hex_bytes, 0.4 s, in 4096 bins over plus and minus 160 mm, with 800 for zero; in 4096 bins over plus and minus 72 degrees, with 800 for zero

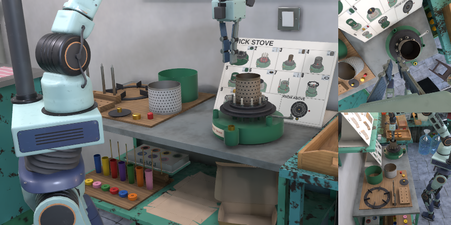R 184 294 1443, 2 100 0, 64 -1 -77, 18. Base. Camera 1408, -2 31 95, 100 5 0

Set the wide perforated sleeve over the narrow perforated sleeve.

7743AF9778047FF7F9DE9800800800
